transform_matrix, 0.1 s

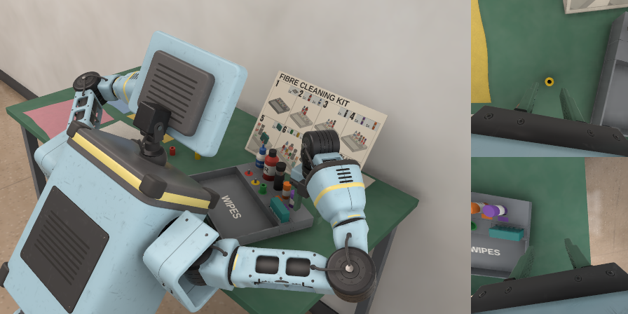R 407 -320 131, 0 0 -100, 0 -100 0, 59. L 471 200 64, 32 -13 -94, -37 -93 0, 43. Base. Camera -420 -804 920, 61 56 -56, 70 -71 6
right matrix: 1.000 0.000 0.001 0.407 0.000 -1.000 0.005 -0.320 0.001 -0.005 -1.000 0.131; gripper: 0.059
left matrix: 0.870 -0.371 0.324 0.471 -0.348 -0.929 -0.129 0.200 0.348 0.000 -0.937 0.064; gripper: 0.043
base: 0.000 0.000 0.000

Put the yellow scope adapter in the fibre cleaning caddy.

right matrix: 1.000 -0.001 0.001 0.408 -0.001 -1.000 0.005 -0.320 0.001 -0.005 -1.000 0.131
left matrix: 0.873 -0.371 0.316 0.474 -0.349 -0.929 -0.126 0.199 0.340 0.000 -0.940 0.060; gripper: 0.040
